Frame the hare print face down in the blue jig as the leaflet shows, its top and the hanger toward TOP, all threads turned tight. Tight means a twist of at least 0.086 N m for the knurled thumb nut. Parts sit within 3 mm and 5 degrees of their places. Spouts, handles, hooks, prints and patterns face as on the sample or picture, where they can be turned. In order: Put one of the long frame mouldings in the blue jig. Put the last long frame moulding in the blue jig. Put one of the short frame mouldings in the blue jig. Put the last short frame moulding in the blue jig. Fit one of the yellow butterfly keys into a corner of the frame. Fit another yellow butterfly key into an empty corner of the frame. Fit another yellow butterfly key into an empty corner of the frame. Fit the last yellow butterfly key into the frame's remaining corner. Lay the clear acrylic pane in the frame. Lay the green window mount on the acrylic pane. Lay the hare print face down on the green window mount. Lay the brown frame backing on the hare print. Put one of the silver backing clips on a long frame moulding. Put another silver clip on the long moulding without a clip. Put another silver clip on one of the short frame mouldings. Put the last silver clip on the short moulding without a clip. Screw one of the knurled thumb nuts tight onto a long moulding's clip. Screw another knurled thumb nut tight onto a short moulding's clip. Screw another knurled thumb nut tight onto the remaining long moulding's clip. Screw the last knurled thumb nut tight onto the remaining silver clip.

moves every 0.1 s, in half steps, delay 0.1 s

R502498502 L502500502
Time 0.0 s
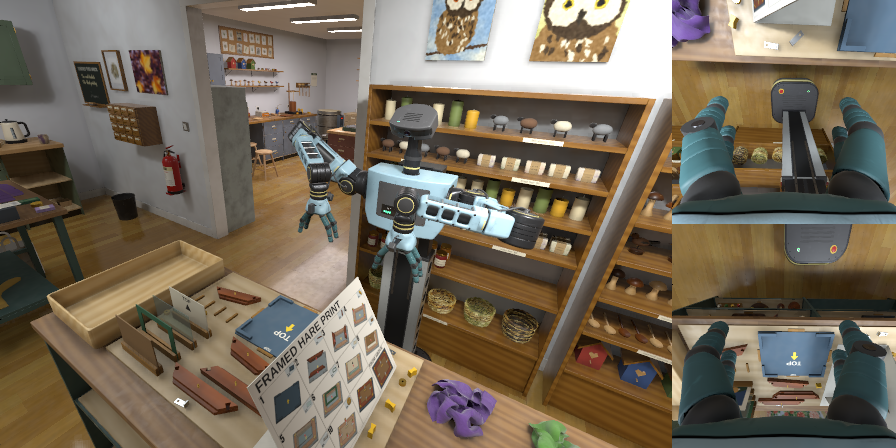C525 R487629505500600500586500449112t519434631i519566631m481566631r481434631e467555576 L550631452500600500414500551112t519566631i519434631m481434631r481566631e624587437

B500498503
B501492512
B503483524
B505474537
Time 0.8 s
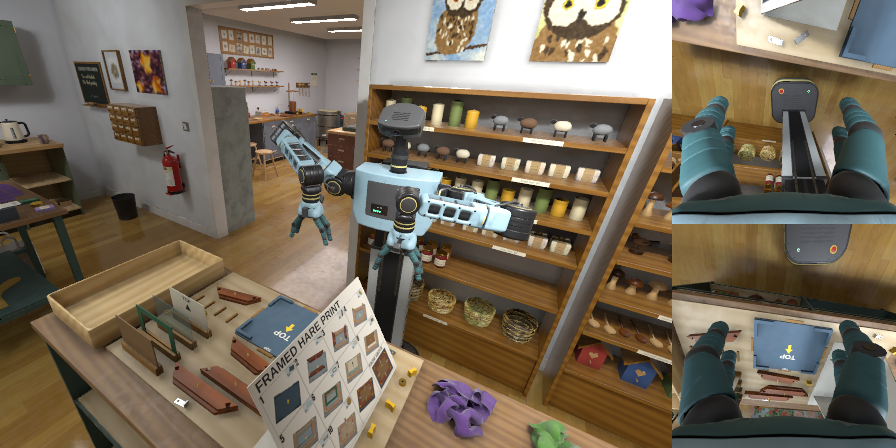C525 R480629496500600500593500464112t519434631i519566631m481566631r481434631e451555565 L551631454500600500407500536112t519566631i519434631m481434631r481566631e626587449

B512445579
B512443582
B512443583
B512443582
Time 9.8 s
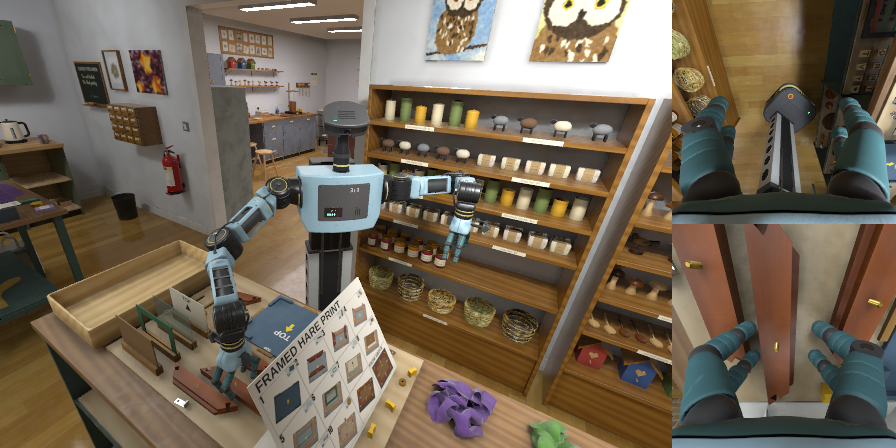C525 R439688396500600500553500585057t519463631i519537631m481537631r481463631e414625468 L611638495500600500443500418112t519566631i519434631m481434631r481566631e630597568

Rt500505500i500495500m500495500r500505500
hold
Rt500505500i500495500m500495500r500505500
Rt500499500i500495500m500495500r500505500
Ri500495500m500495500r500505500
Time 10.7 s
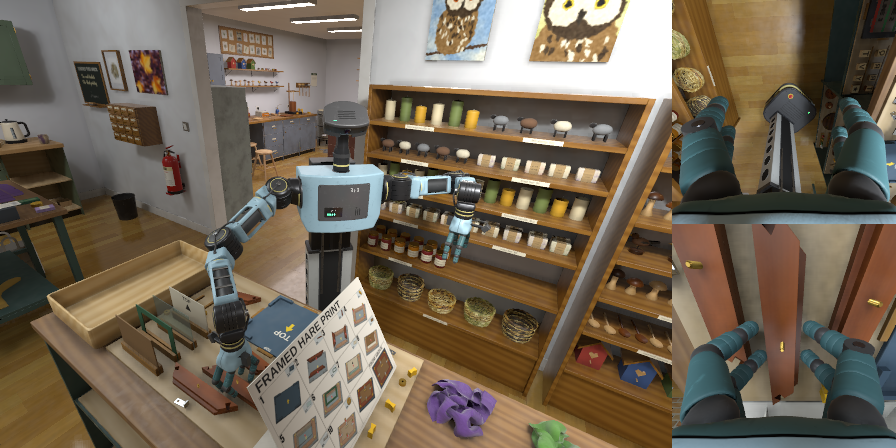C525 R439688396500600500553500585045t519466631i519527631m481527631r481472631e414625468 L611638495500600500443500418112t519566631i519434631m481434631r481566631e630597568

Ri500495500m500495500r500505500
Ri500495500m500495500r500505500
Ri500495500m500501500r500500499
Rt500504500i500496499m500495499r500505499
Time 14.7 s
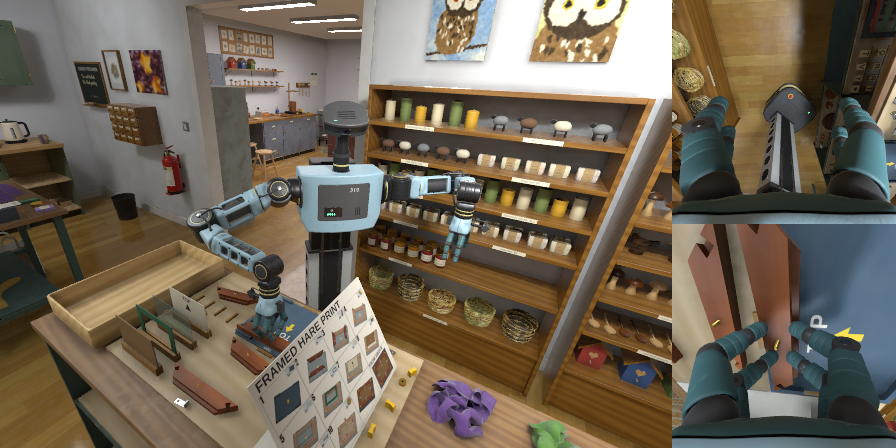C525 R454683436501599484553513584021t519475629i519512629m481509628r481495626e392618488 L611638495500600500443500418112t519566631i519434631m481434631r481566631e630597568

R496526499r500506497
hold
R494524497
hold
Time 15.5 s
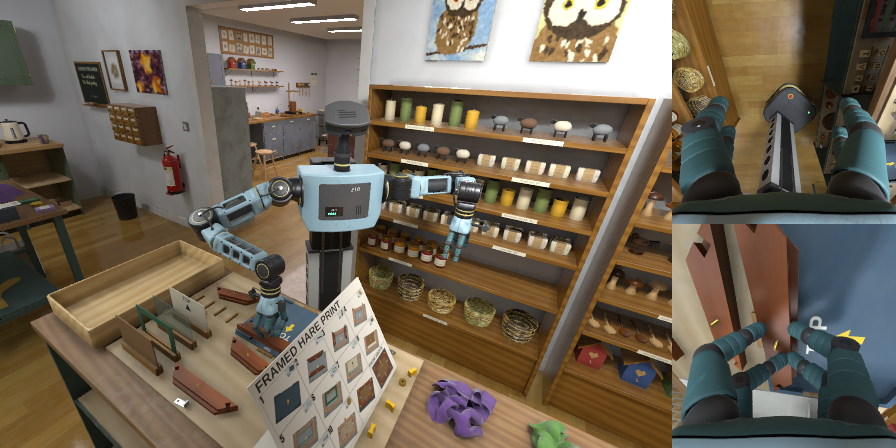C525 R455684436500598482553515583021t518475628i519511629m481509628r481497625e392618489 L611638496500600500443499418112t519566631i519434631m481434631r481566631e630597568

R493512495
R493502495
R493490493
R493480493
R495472495
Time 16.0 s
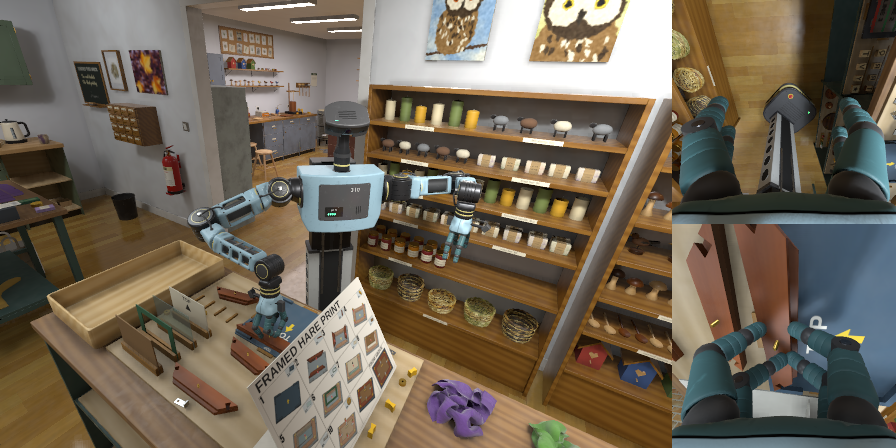C525 R454683436501599483553514584021t518474629i519511629m481509628r481497625e392618489 L611638495500600500443500418112t519566631i519434631m481434631r481566631e630597568

R496468499
R498476500
hold
hold
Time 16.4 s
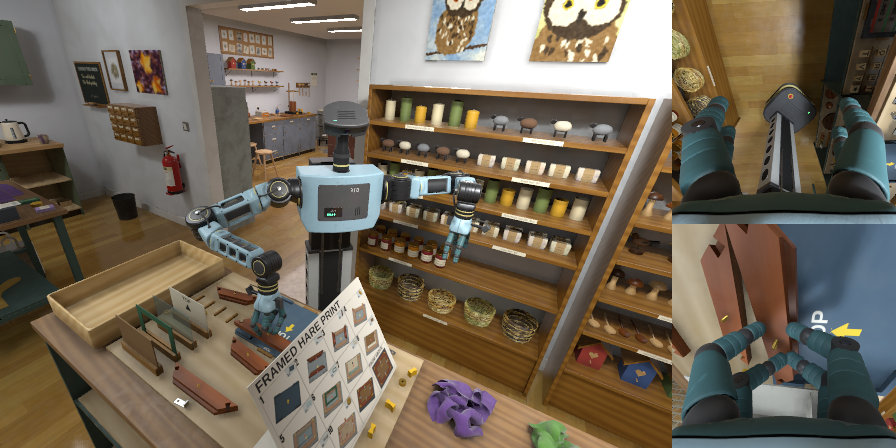C525 R454679435502599484554513583020t518474630i519510627m481508627r481497625e391616489 L611638495500600500443500418112t519566631i519434631m481434631r481566631e630597568

hold
hold
R505508503487502496500
R509516507477504491500
R513526508468504486500
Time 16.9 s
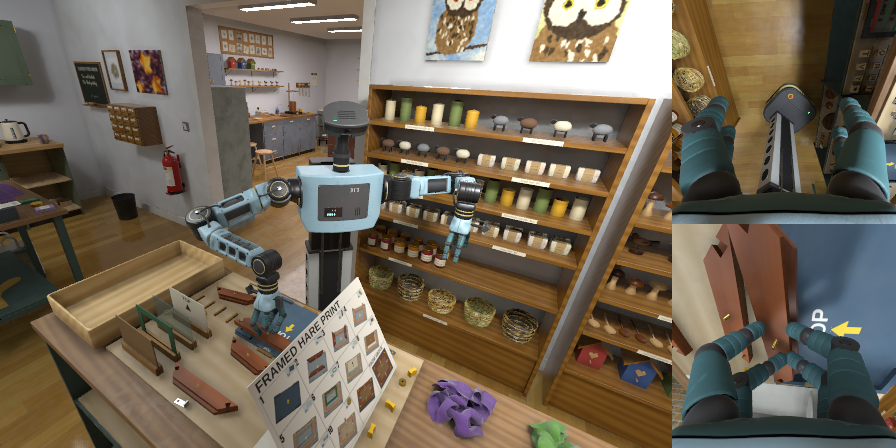C525 R454679435502598483554513583020t519474630i519510627m481508627r481497625e391616489 L611638495500600500443500418112t519566631i519434631m481434631r481566631e630597568

R513528508470504486500
R509528507478502489500
R505526505
R502528502
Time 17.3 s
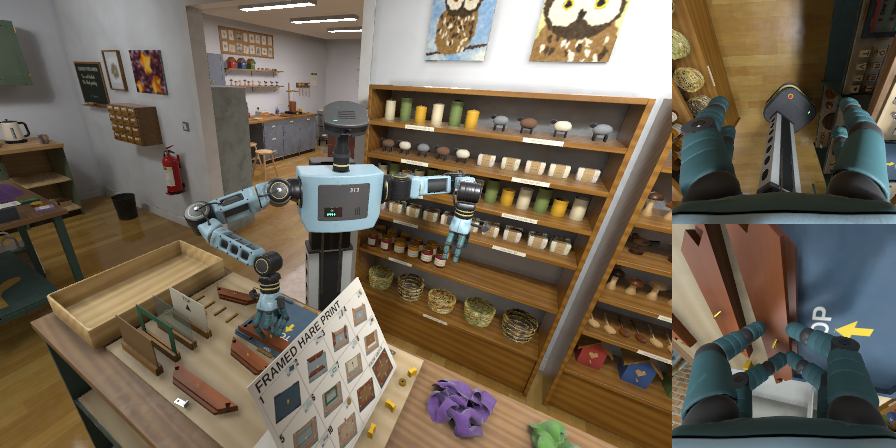C525 R456683435508594467557523579020t519474630i519509627m481508627r481497625e388613493 L611638495500600500443500418112t519566631i519434631m481434631r481566631e630597568

R500530500
hold
R498528498
hold
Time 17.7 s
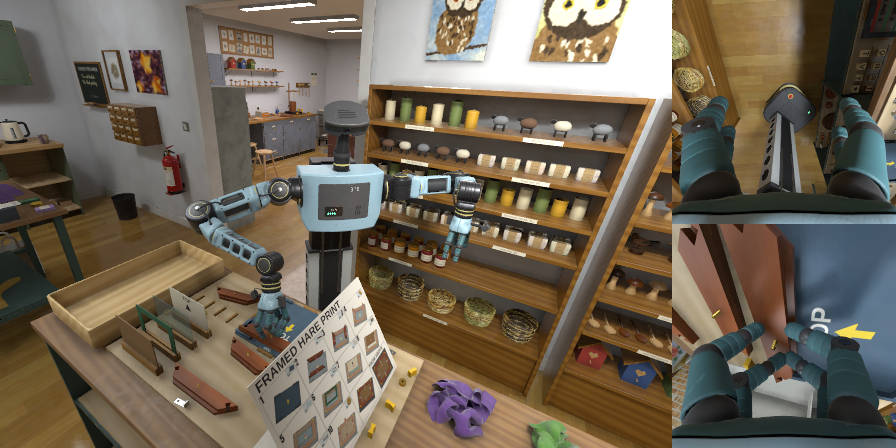C525 R456684436507593463557527578020t518473629i519508627m481507627r481496625e389614493 L611638496500600500443499418112t519566631i519434631m481434631r481566631e630597568

hold
R498514498503500495500t500508499i500493497m500493497r500504498
R498502498504500497500t500500501i500500501m500499500r500499500
R497488494512500500500t500498500i500502500m500502500r500498500
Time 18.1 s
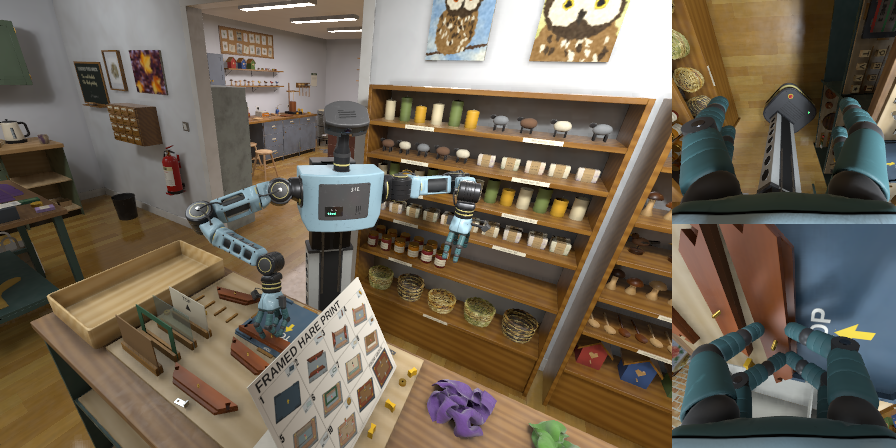C525 R456684436507592463557527578020t518472629i519509627m481508628r481496625e389614493 L611638496500600500443500418112t519566631i519434631m481434631r481566631e630597568

R495476491525498505500t500496500i500504500m500504500r500496500
R494470485542496508500t500491501i500515502m500514502r500485503
R496468484554494509500t500494501i500519503m500518502r500480504
R498472486552494509500t500499501i500516503m500517502r500481504
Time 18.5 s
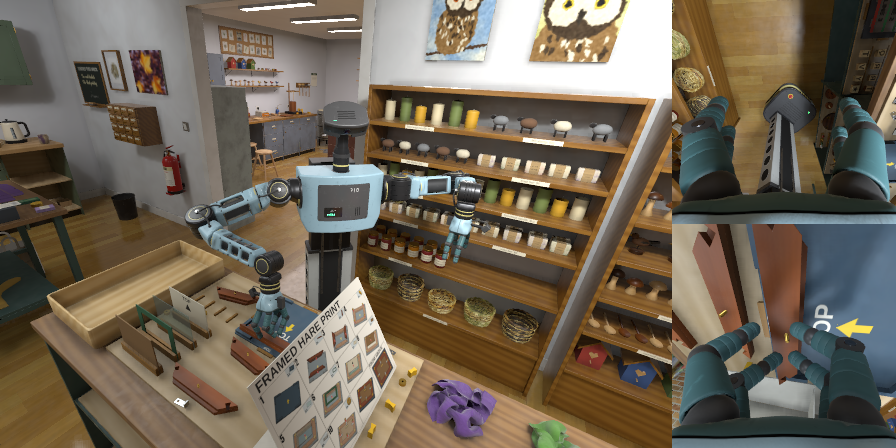C525 R455681434504597476556518581035t518466630i519517628m481515629r481487627e390615491 L611638495500600500443500418112t519566631i519434631m481434631r481566631e630597568

R499478490543496506500t501504501i500510502m500512502r500487503
R499488494527498504500r500492502
hold
Rm500502500
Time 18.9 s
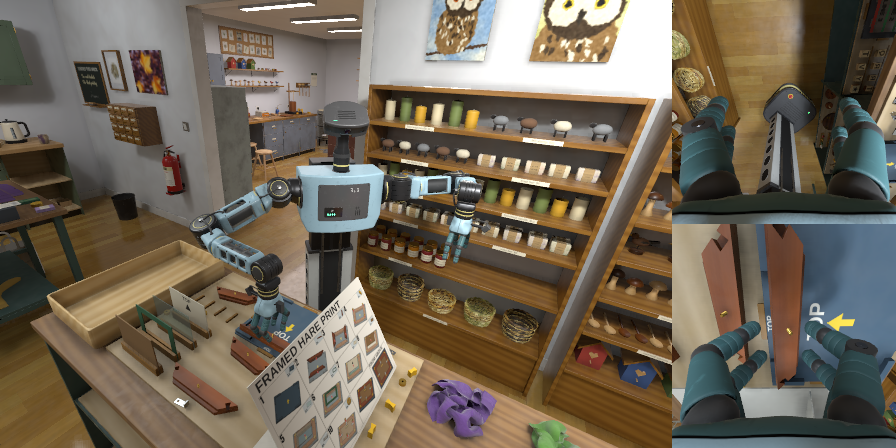C525 R455677433501600499554500584045t519469631i519530631m481530631r481471631e396620483 L611638495500600500443500418112t519566631i519434631m481434631r481566631e630597568

Ri500501500r500498500
hold
hold
R501504506491500505500
R503508510481500511500
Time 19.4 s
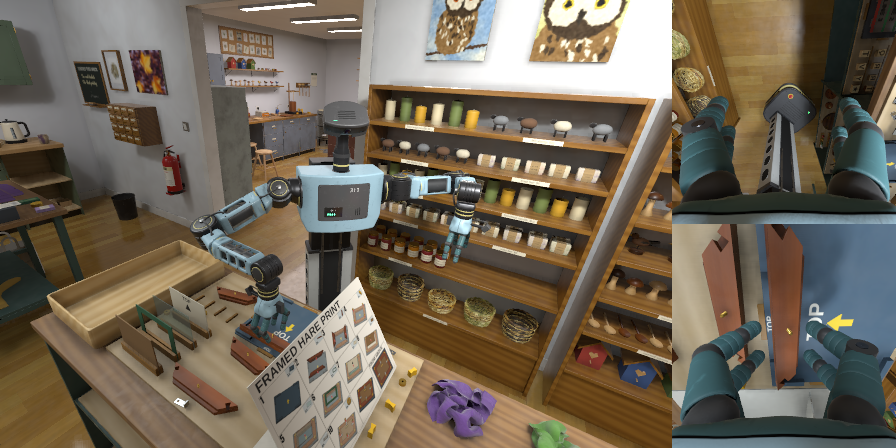C525 R455677433500600500554500584045t519469631i519530631m481531631r481469631e397621483 L611638495500600500443500418112t519566631i519434631m481434631r481566631e630597568

R504514516470500520500
R504520518463500523500
R504524514468498520500
R501528508478498513500e502506502
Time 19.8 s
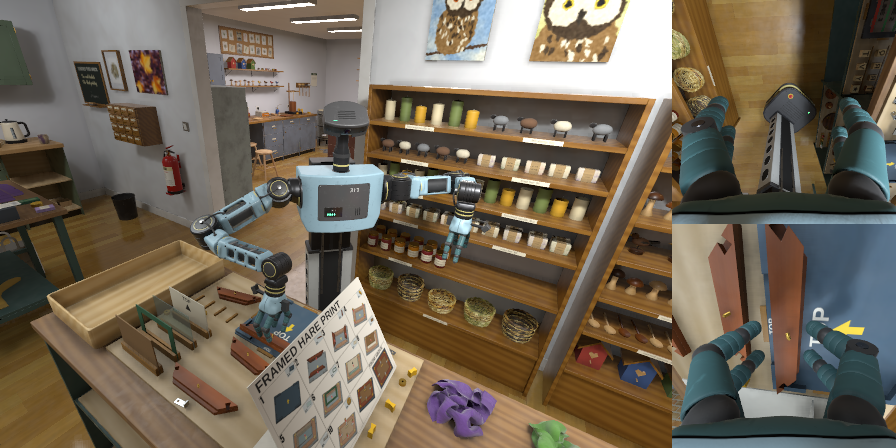C525 R456680434489598484552519583045t519469631i519531631m481531631r481469631e397621484 L611638495500600500443500418112t519566631i519434631m481434631r481566631e630597568

R498530500 Le504504497
R495528497494500503500
R496520499
R498510500
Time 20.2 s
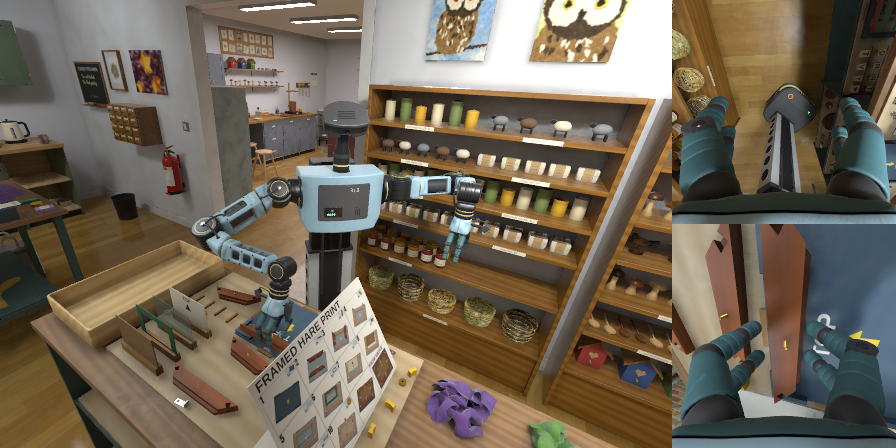C525 R455685434485596477551527582045t519469631i519531631m481531631r481469631e397623484 L611638495500600500443500418112t519566631i519434631m481434631r481566631e630598568

hold
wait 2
Rt500505500i500495500m500495500r500505500
hold
Rm500495500
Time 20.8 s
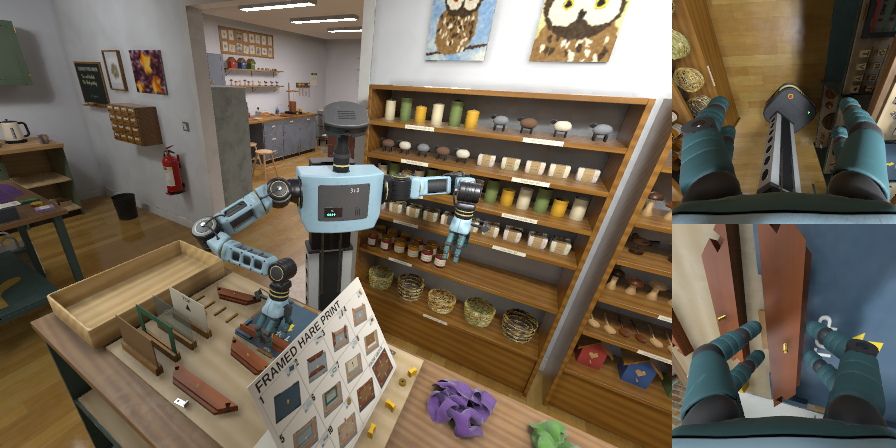C525 R455685434485596477551527582044t519470631i519530631m481530631r481470631e397623484 L611638495500600500443500418112t519566631i519434631m481434631r481566631e630598568

Rt500504500i500495500m500495500r500505500
Rt500504500m500495500
Rt500504500i500496500m500495500r500504500
Rt500499500i500496500m500495500r500501500
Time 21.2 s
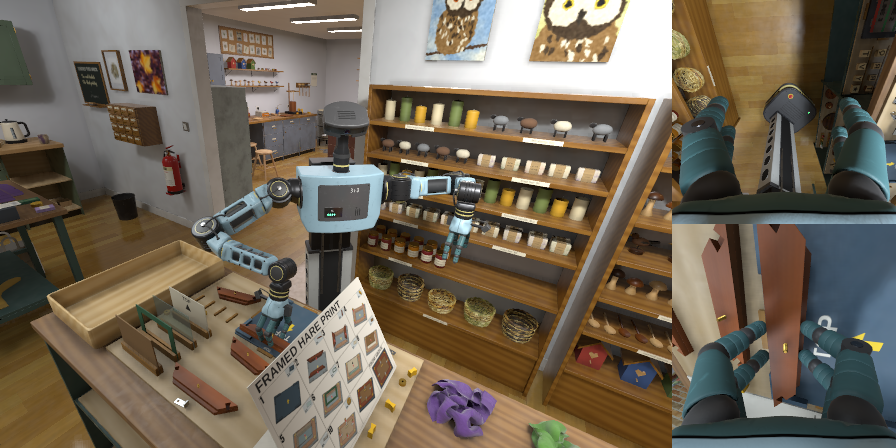C525 R455685434485596477551527582033t519475631i519524631m481524631r481475631e397623484 L611638495500600500443500418112t519566631i519434631m481434631r481566631e630598568

Rt500502499i500496499m500496499r500504499
Rt500510497i500487496m500486496r500514496
Rt500517495i500478492m500478492r500524492
R498494500502500498500t500518494i500475490m500475489r500526490
R498484500504500497500m500475489
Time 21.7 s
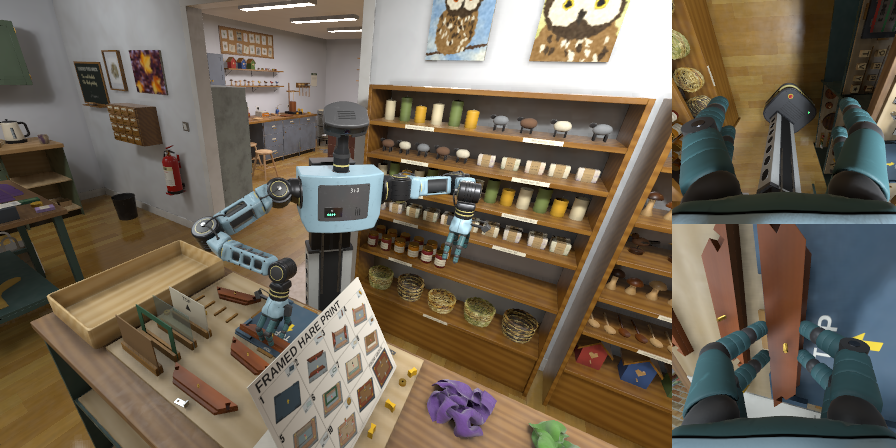C525 R455685434485596477551527582029t519477630i519522631m481522631r481477631e397623484 L611638495500600500443500418112t519566631i519434631m481434631r481566631e630598568

R498478498513500492500t500516495m500474489
R498478498526500484500
R499482496536500479500
R499486496534500479500
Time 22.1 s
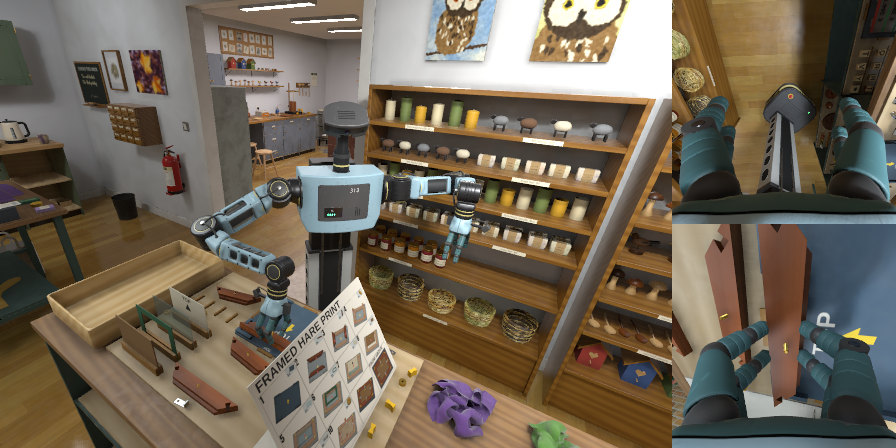C525 R455683434489598483552520583028t519478630i519522631m481522631r481478631e397622484 L611638495500600500443500418112t519566631i519434631m481434631r481566631e630598568

R501490496524500485500
R500494500513500490500
hold
hold
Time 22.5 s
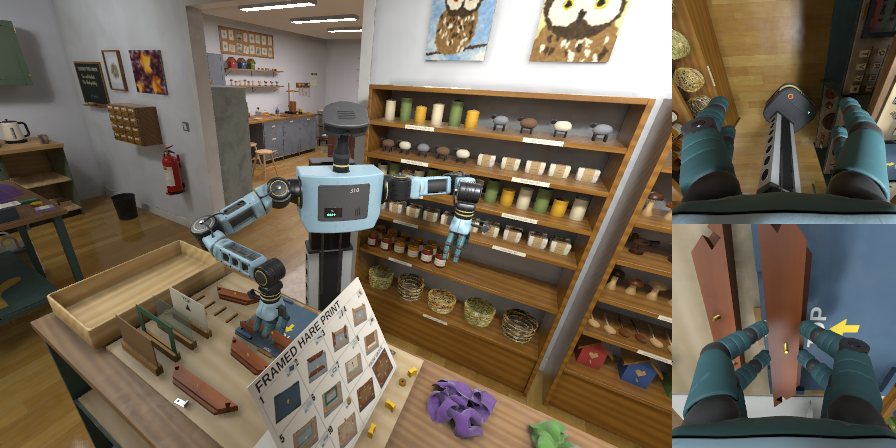C525 R456681433499600499553502585028t519478630i519522631m481522631r481478631e397621483 L611638495500600500443500418112t519566631i519434631m481434631r481566631e630598568

hold
hold
R498510500502498498500
R498520502504498497500
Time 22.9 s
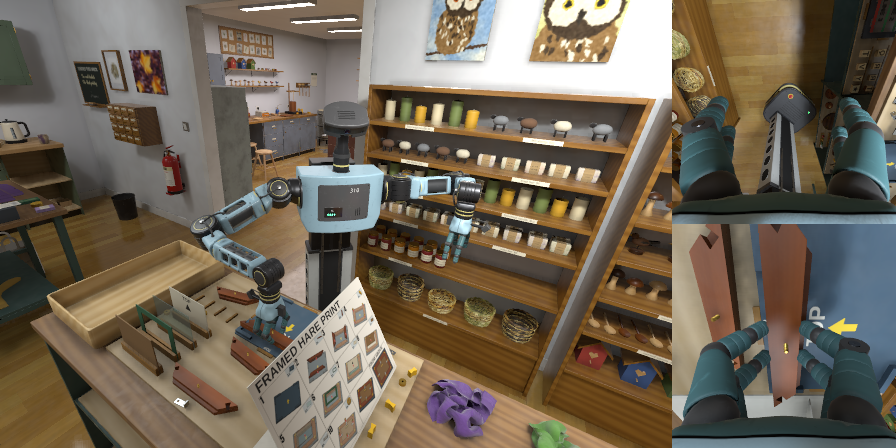C525 R456681433500600499553501585028t519478630i519522631m481522631r481478631e397621483 L611638495500600500443500418112t519566631i519434631m481434631r481566631e630598568

R498528502
R498526502
R498522500
R498516500
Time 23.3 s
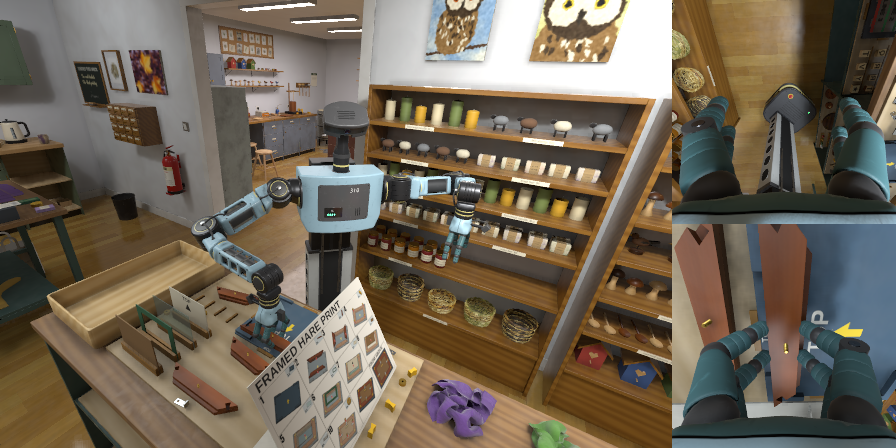C525 R455686433501600501552499585028t519478630i519522631m481522631r481478631e398622483 L611638495500600500443500418112t519566631i519434631m481434631r481566631e630598568

R498510500
hold
hold
R498504500500500500500
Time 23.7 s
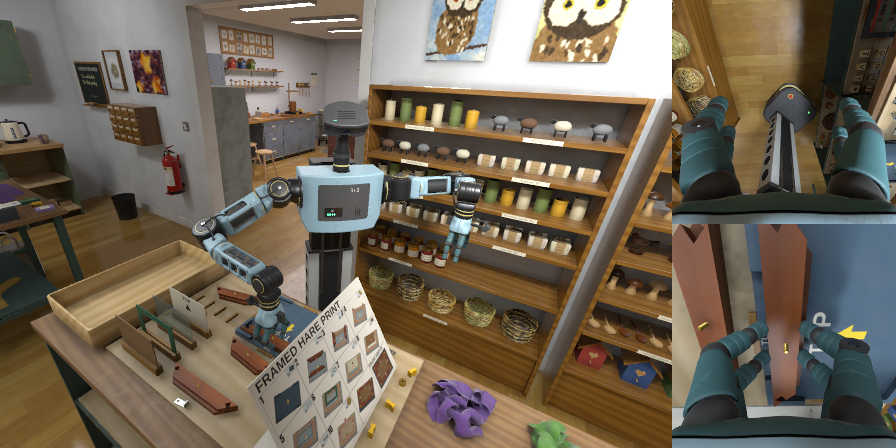C525 R455687433501600501552499585028t519478630i519522631m481522631r481478631e398623483 L611638495500600500443500418112t519566631i519434631m481434631r481566631e630598568

hold
hold
R498500500
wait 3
R498498502500500500500
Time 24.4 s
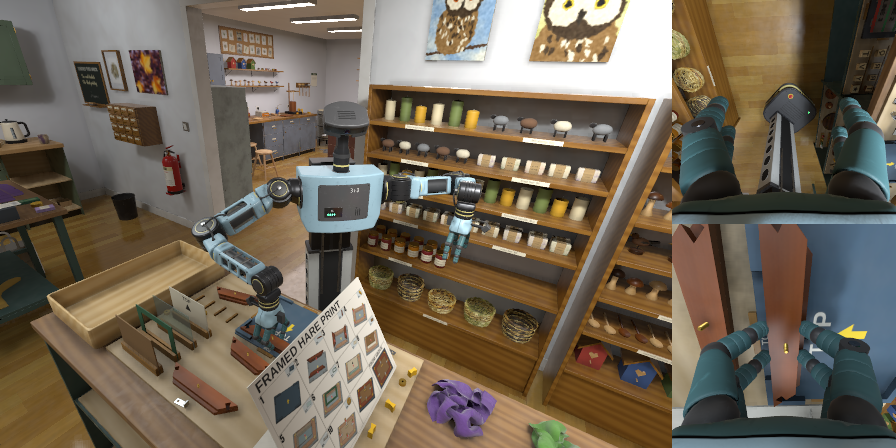C525 R455687433501600502552498585028t519478630i519522631m481522631r481478631e398623483 L611638495500600500443500418112t519566631i519434631m481434631r481566631e630598568

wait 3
R500500502t500511497i500482493m500481493r500518494
Rt500503500i500495499m500494499r500505499
Rt500499500i500501500m500501500r500499500
Rt500497500i500504500m500504500r500497500
Rt500495500i500505500m500506500r500495500
Rt500492500i500508500m500508500r500493500
Rt500494500i500506500
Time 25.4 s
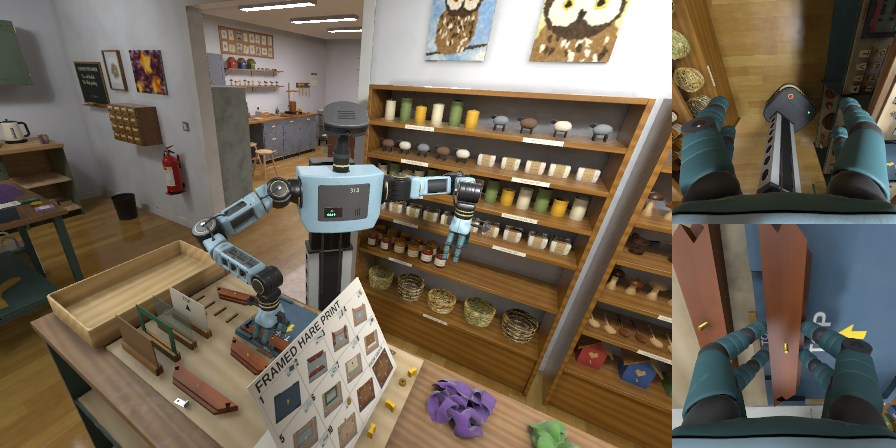C525 R455687433501600502552498585035t519474631i519526631m481526631r481474631e398623483 L611638495500600500443500418112t519566631i519434631m481434631r481566631e630598568

Rt500497500i500503500m500504500
R498496502m500501500
R498486502
R496474499
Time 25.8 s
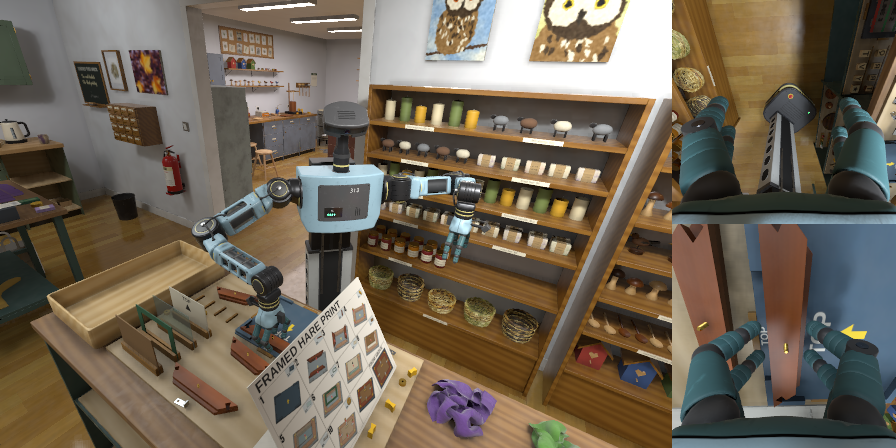C525 R455687433501600502552498585046t519469631i519531631m481531631r481469631e398623483 L611638495500600500443500418112t519566631i519434631m481434631r481566631e630598568

R488462484
R475456463
R455460435
R436468418498500500500
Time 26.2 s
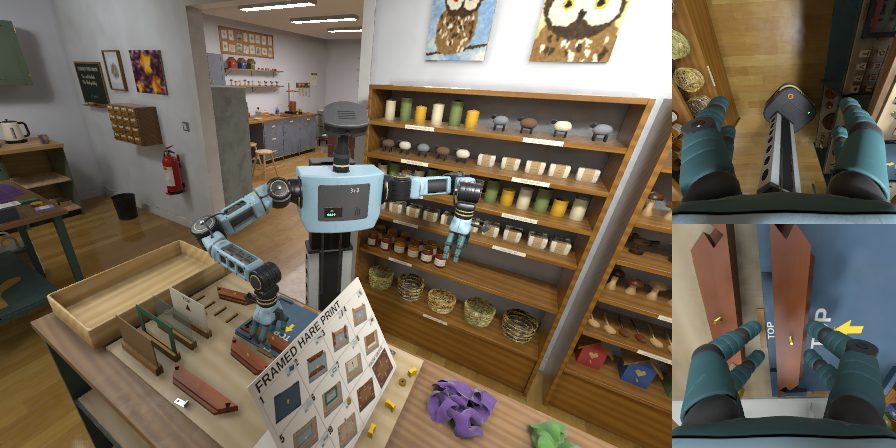C525 R454682431501600502552498585046t519469631i519531631m481531631r481469631e398621482 L611638495500600500443500418112t519566631i519434631m481434631r481566631e630598568

R423476408
R417478406
R411482409498498502500
R407486412
